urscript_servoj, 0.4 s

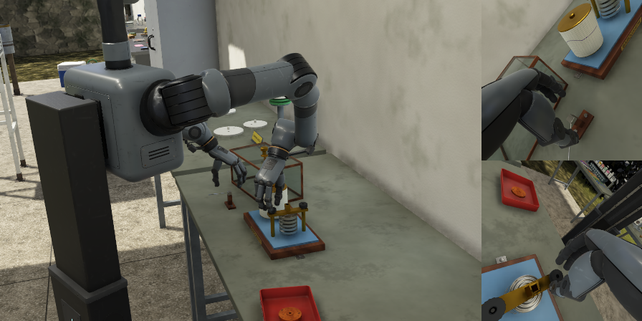R joints 93 32 -127 72 -40 77 22, 448 -99 141, 0 0 -100, -98 -18 0, 30, tips 17 24 124, 26 70 124, 6 70 124, -13 40 66. L joints 33 66 -60 102 75 -33 -15, 549 225 92, 0 0 -100, -62 78 0, 64, tips 17 -6 124, 27 -87 125, 6 -87 124, -16 -87 121. Torso joints 832. Base. Camera -629 -1216 837, 61 71 -34, 74 -67 -6
servoj([1.6155, 0.5511, -2.2153, 1.2591, -0.6995, 1.3502, 0.3858]) # right
rq_move(176) # right
set_thumb([0.017, 0.024, 0.124]) # right
set_index([0.026, 0.070, 0.124]) # right
set_middle([0.006, 0.070, 0.124]) # right
set_ring([-0.013, 0.040, 0.066]) # right
servoj([0.5768, 1.1526, -1.0418, 1.7782, 1.3157, -0.5734, -0.2662]) # left
rq_move(84) # left
set_thumb([0.017, -0.006, 0.124]) # left
set_index([0.027, -0.087, 0.125]) # left
set_middle([0.006, -0.087, 0.124]) # left
set_ring([-0.016, -0.087, 0.121]) # left
set_torso([0.832])
set_base([0.000, 0.000, 0.0000])

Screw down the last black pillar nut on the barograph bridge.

servoj([1.7200, 0.4062, -2.2075, 1.3550, -1.1105, 1.3986, -0.0528]) # right
set_thumb([0.016, 0.023, 0.124]) # right
set_index([0.025, 0.070, 0.125]) # right
servoj([0.5759, 1.1513, -1.0424, 1.7758, 1.3173, -0.5716, -0.2692]) # left
set_thumb([0.016, -0.007, 0.124]) # left
set_ring([-0.016, -0.088, 0.121]) # left
set_torso([0.833])
set_base([0.000, 0.000, -0.0002])
